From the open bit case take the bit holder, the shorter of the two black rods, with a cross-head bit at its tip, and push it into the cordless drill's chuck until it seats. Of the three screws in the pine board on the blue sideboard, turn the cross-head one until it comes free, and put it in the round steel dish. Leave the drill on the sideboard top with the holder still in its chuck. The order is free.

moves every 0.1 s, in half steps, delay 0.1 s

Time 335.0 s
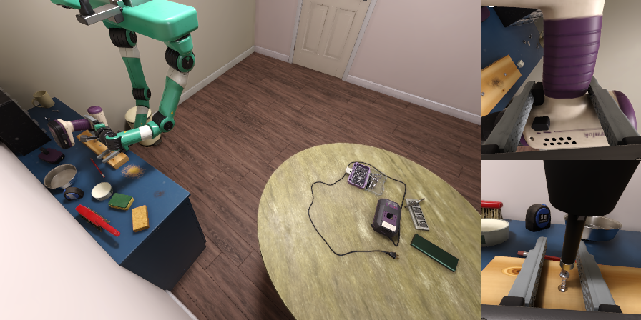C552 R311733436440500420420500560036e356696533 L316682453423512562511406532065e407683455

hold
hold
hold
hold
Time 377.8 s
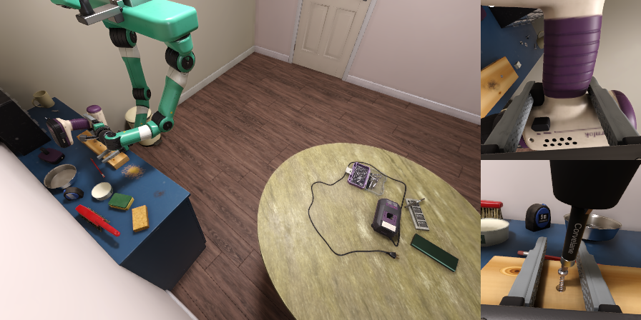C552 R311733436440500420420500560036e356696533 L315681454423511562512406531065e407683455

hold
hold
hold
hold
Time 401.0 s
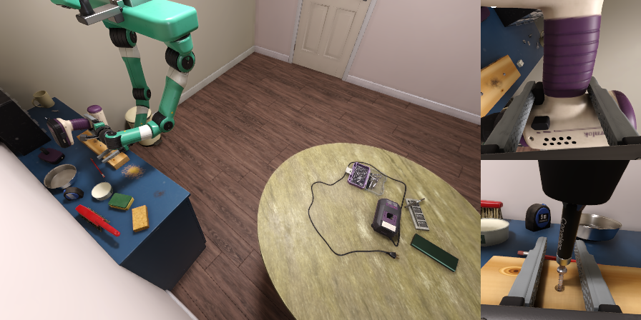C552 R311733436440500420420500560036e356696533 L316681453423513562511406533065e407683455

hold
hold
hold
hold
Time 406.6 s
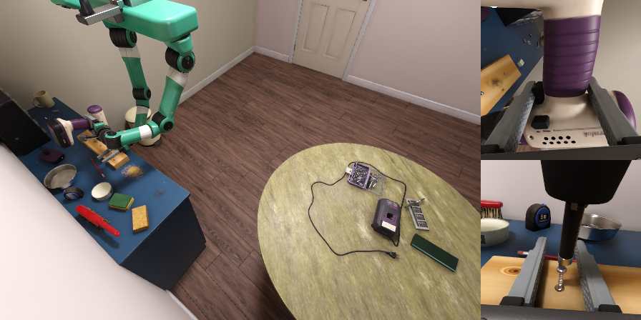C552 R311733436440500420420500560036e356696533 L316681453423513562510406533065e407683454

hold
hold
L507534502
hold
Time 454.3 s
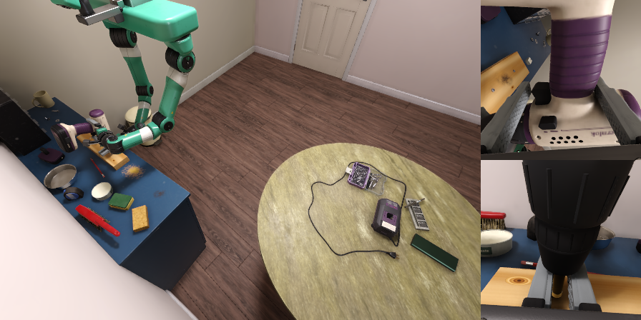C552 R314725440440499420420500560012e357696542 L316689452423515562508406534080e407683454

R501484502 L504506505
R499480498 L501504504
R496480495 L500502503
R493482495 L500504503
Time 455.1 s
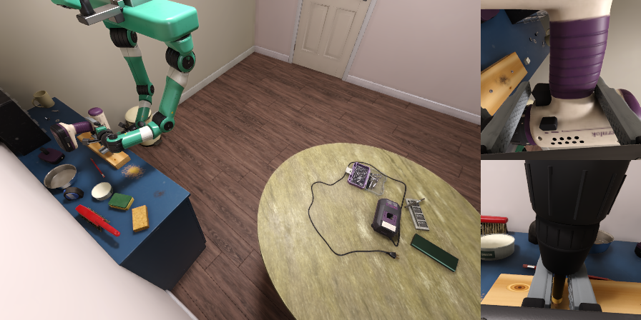C552 R315723441440497420420500560013e357696544 L316687452423515561507406533080e407683454

R491492492 L501510504
R491488492 L501506504
R491484492 L502502506
R491482492 L502498506
R492482493 L504498505
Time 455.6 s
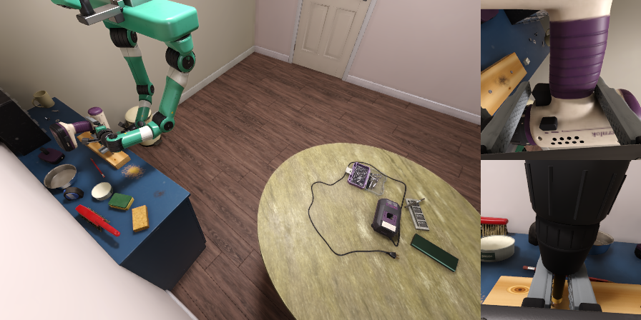C552 R315722441440497420420500560013e357696544 L316686452423515561508406533080e407683454

R492484493 L504500505
hold
R489490493
hold
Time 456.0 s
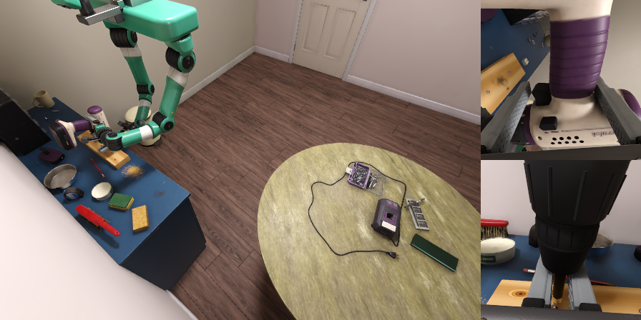C552 R315720441440497420420500560013e357696545 L317684452423515561508406533080e407683454

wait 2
R492492493 L502508506
R491490492 L502506506
R491486492 L502502506
R490484490 L502500506
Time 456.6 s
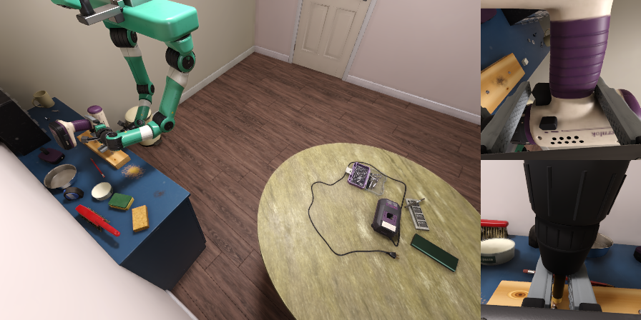C552 R315720441440497420420500560013e357696545 L317684452423515561508406533080e407683454

R488482489 L502500506
R487484487 L502500506
R487486487
R486490486
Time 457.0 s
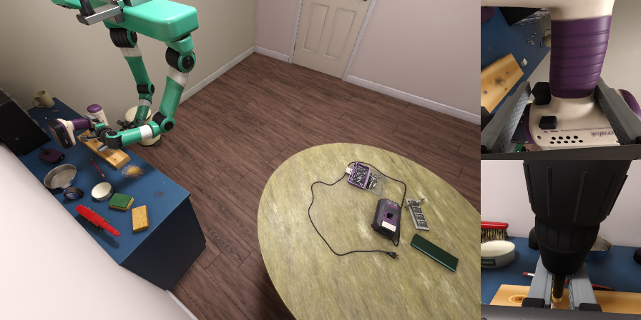C552 R315718440440497420420500560013e357696546 L317682452423515561508406534080e407683454

hold
L501510504
R491492492
hold
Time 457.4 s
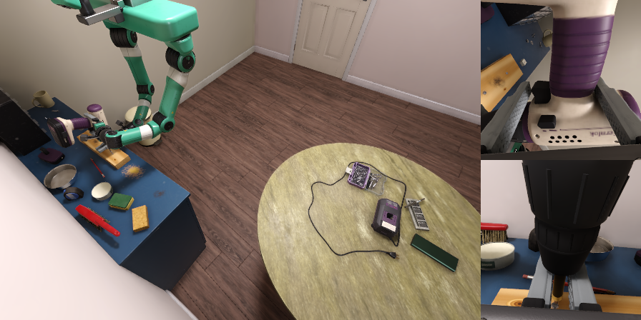C552 R314718439440497420420500560013e357696545 L317681452422515561508406534080e407683454

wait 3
R492496493 L501514504
R492498493 L501516504
hold
R492498493 L501516504
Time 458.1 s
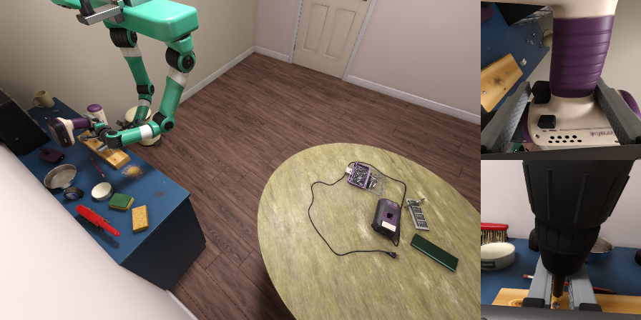C552 R315718439440497420420500560013e357696545 L317682452423515561508406533080e407683454

R491498495 L500516503
R491498495 L500516503
R491498495 L500516503
hold
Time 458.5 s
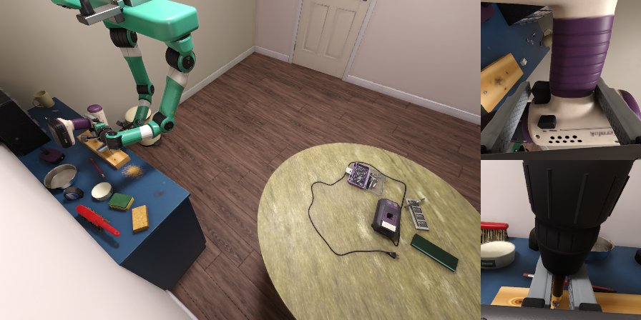C552 R315718439440497420420500560013e357696545 L317682452423515561508406533080e407683454

hold
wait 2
R493498495
L501516504
R493500495
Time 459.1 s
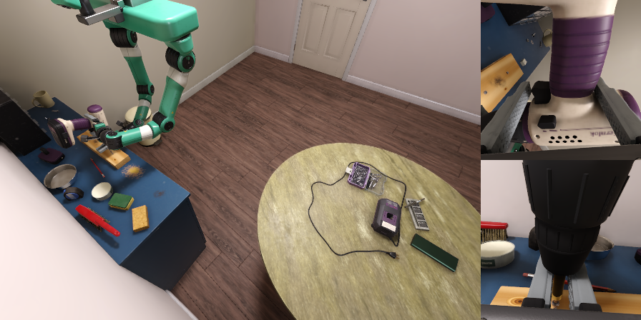C552 R315718439440497420420500560013e357696545 L317682452423515561508406533080e407683454

R495500497
R495502497
hold
hold
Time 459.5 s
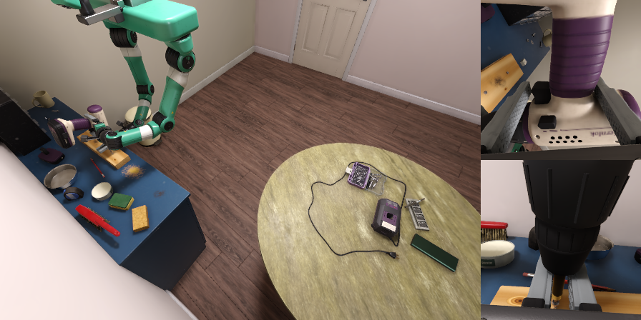C552 R315719440440497420420500560013e357696545 L317682452423515562508406533080e407683454

hold
R495502497
hold
R496504498 L501516504
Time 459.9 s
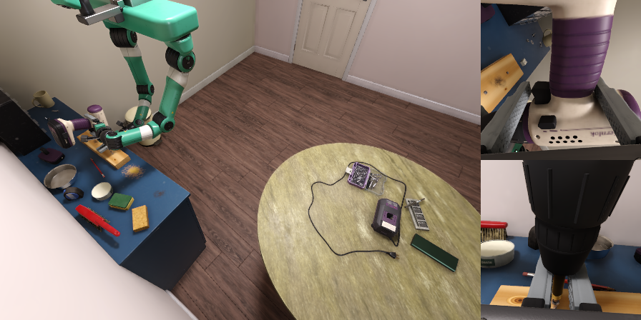C552 R315719440440498420420500560013e357696545 L317682452423515561508406533080e407683454

R496506498
R497506500
R499508498 L502518506
R500510500
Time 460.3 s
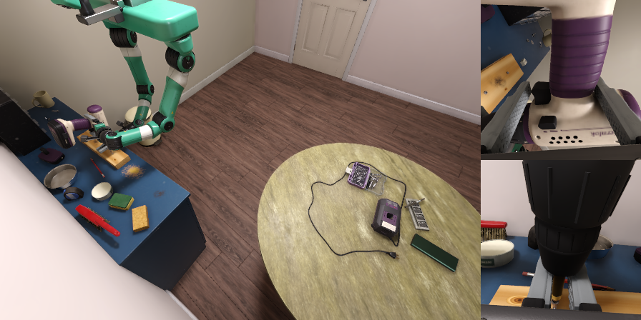C552 R314719440440498420420500560013e357696545 L317683452423515562508406533080e407683454

R500512500
hold
hold
hold
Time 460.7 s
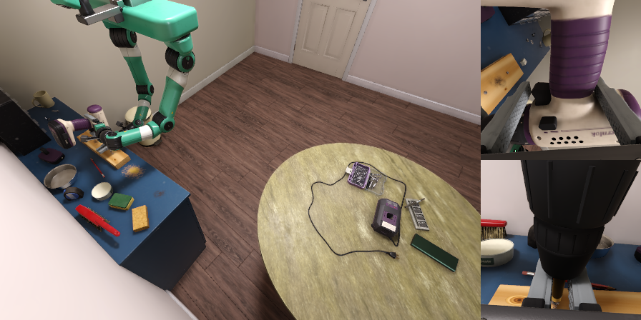C552 R314720439440499420420500560013e357696544 L317683452423515562508406533080e408683455

hold
hold
L502516503
hold
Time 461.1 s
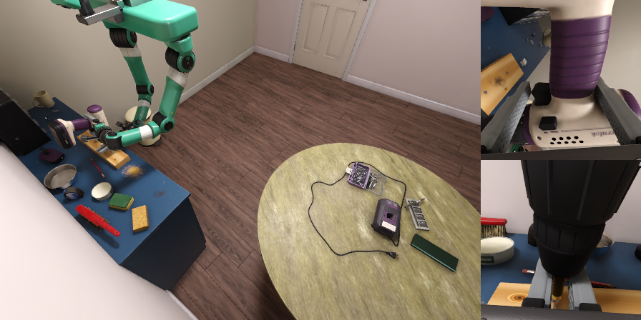C552 R314720439440500420420500560013e357696545 L317683452423515562508406533080e408683455

hold
R504504505
R505504506
hold
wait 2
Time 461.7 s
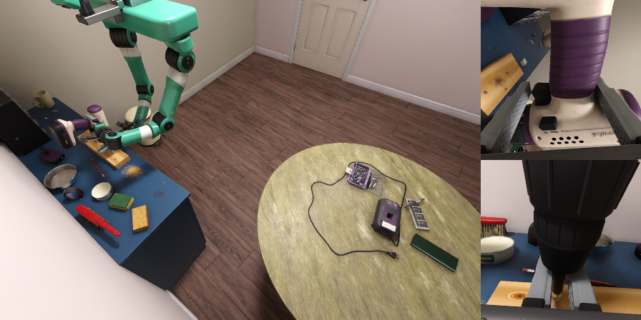C552 R314721440440500420420500560013e357696545 L317683452423515562508406533080e407683454

hold
L504516505496500498492
R504500502 L504516505496500498486
hold
hold
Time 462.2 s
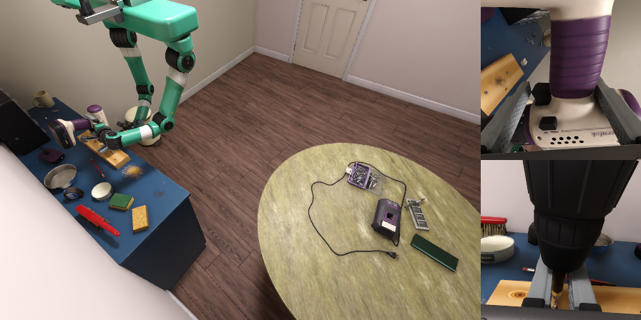C552 R315721440440500420420500560013e357696545 L317682452423515562509406533076e408683455

hold
L504524505496500498490
L504524505498500497490
L504526505496500495490
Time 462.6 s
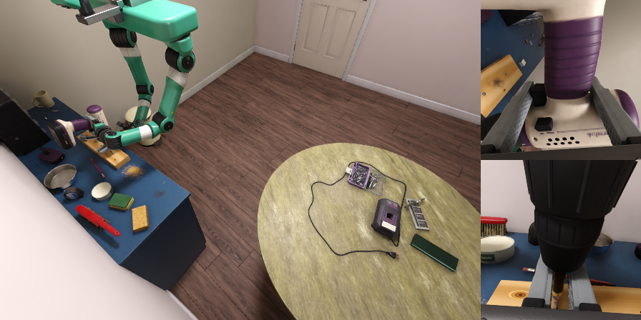C552 R315721440440500420420500560013e357696545 L317681452423515562509406533069e407683454

L507526505496500495490
L507524505496500495490
L507526505496500495490
L506526508496500495490
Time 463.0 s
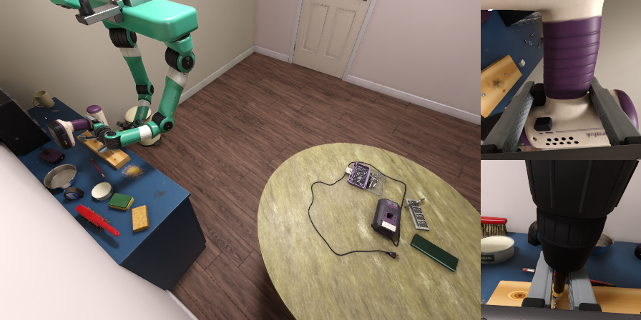C552 R315721440440500420420500560013e357696545 L317681452423514562510406533067e407683454

L506528508496500495490
L505528506496500495490
L505528506496498495490
hold
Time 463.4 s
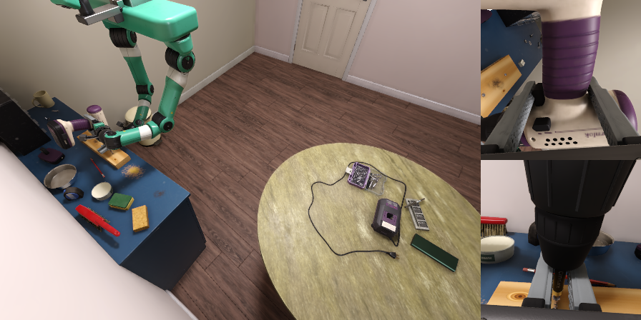C552 R315721440440500420420500560013e357696545 L317681452423514562509406533065e407683454

hold
hold
hold
hold
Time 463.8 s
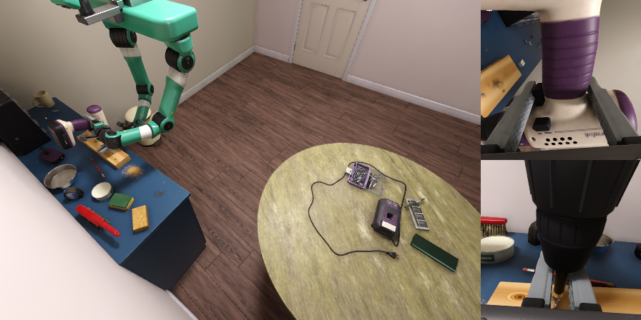C552 R314721440440500420420500560013e357696545 L317681452422514562509406533064e407683454

hold
hold
hold
hold
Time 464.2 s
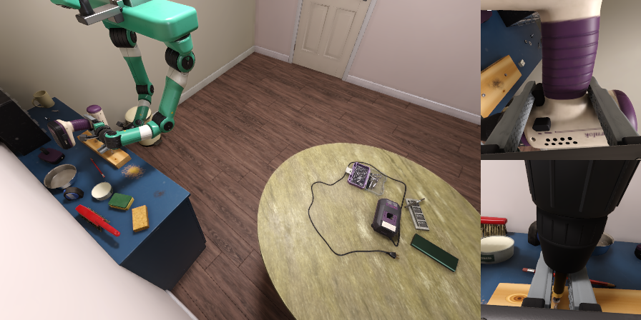C552 R315720440440500420420500560013e357696545 L317681452422514562509406533065e407683454

L505528503495500497500
hold
hold
hold
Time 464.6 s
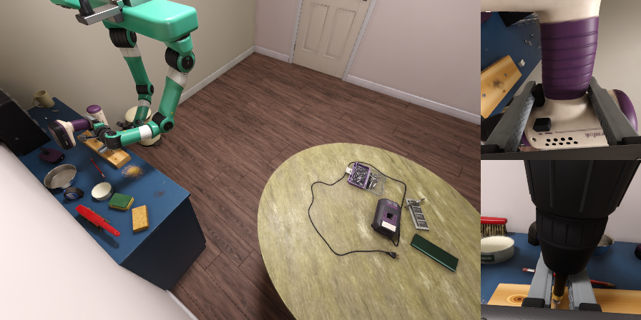C552 R314720440440500420420500560013e357696545 L317681452423514562509406533065e407683454

hold
hold
hold
hold
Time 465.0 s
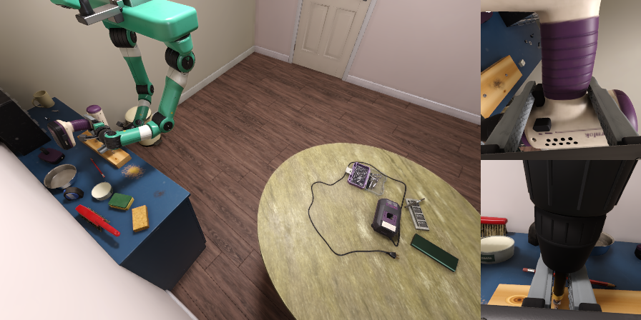C552 R315720440440500420420500560013e357696545 L317681452423514562509406533064e407683454

hold
L505528506
hold
hold
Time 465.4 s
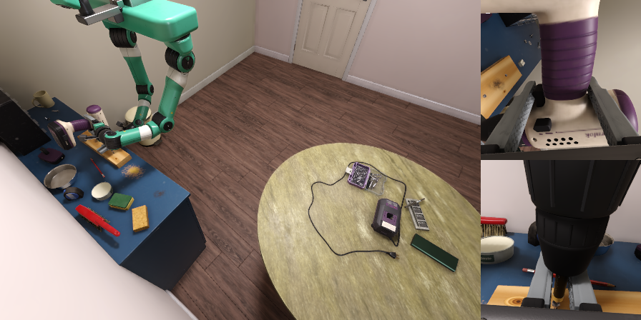C552 R314720440440500420420500560013e357696545 L317681452423514562509406533064e407683454

hold
hold
hold
hold
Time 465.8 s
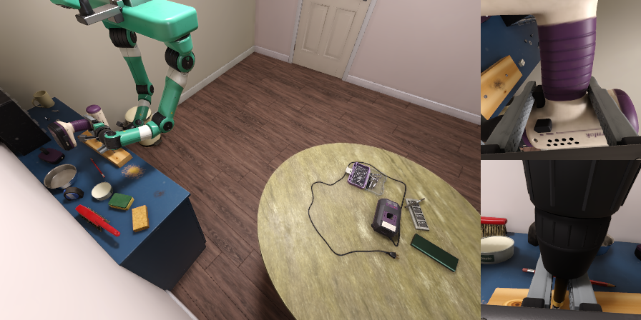C552 R314720439440500420420500560013e357696545 L316681452423514562509406533064e407683454

hold
hold
hold
hold
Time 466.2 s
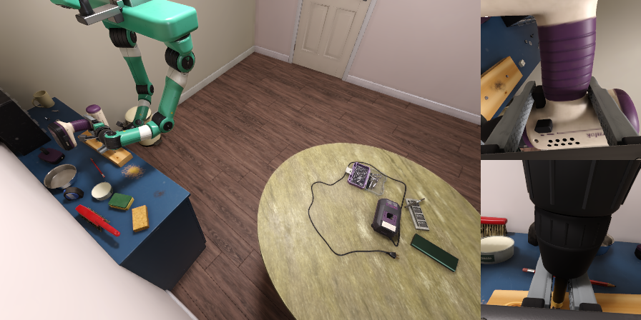C552 R314720440440500420420500560013e357696545 L317681452423515562508406533064e407683454

hold
hold
hold
hold
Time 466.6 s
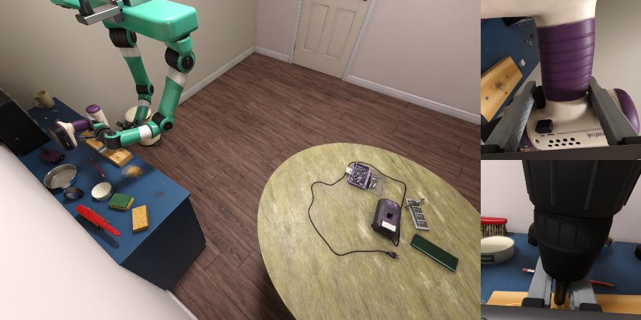C552 R314720439440500420420500560013e357696545 L317681452423515562509406533064e407683454

hold
hold
hold
hold
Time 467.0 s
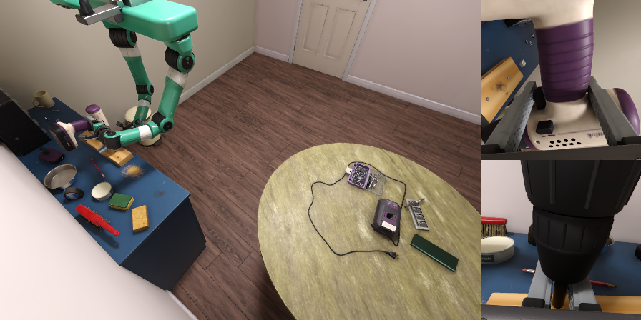C552 R314720439440500420420500560013e357696545 L316681452423515562508406533064e407683454

hold
hold
hold
hold
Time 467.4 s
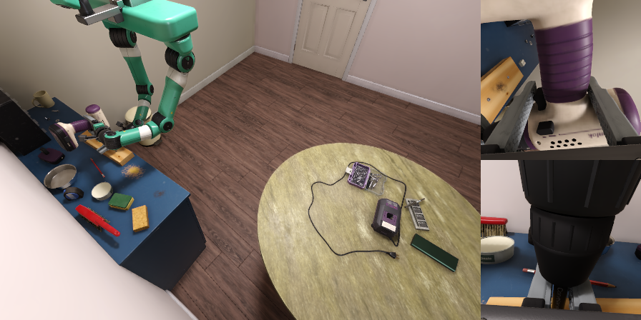C552 R314720439440500420420500560013e357696545 L317681452423515562508406532064e407683454

hold
hold
hold
hold
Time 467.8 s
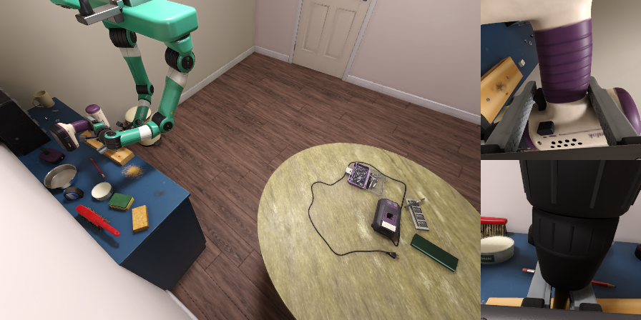C552 R314720439440500420420500560013e357696545 L316681452423514562509406533064e407683454

hold
hold
hold
hold
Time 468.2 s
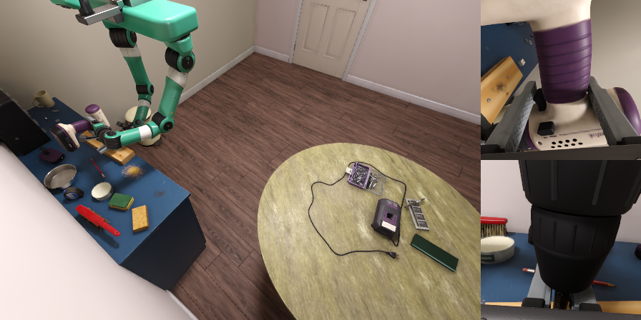C552 R314720440440500420420500560013e357696545 L317681452423514562508405532064e407683454

hold
L505502503500500500500
hold
hold
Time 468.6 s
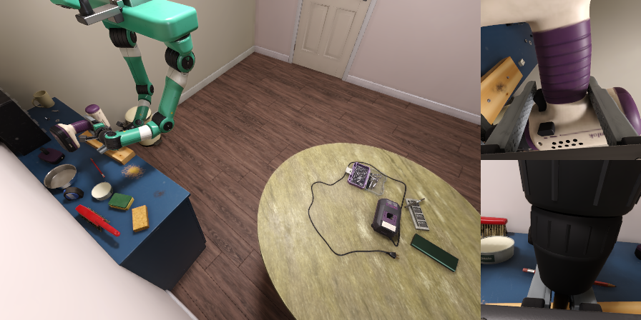C552 R314720440440500420420500560013e357696545 L317681452423514562508405531064e407683454

hold
L500502503
L501500502500500500500
hold
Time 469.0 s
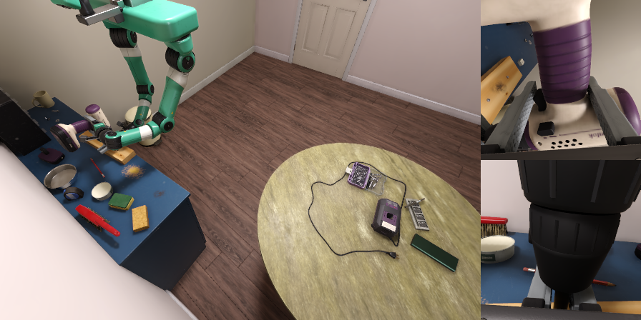C552 R315720440440500420420500560013e357696545 L317681452423514562507405531064e407683454

hold
hold
R500502500500500500506 L501500502498500501516
L500508503494500502500
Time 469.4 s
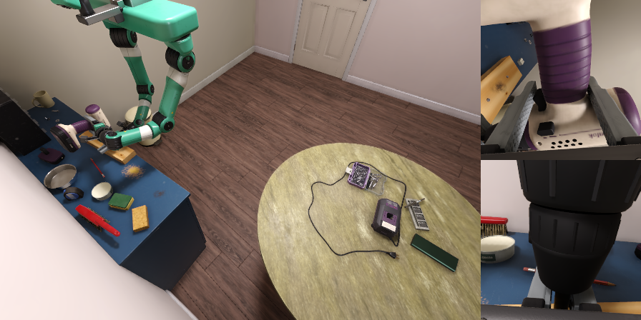C552 R315721440440500420420500560013e357696545 L317681452423514562507405530064e407683454

L502518506490502503500
R498500501 L501524507488502502500
hold
L503514508
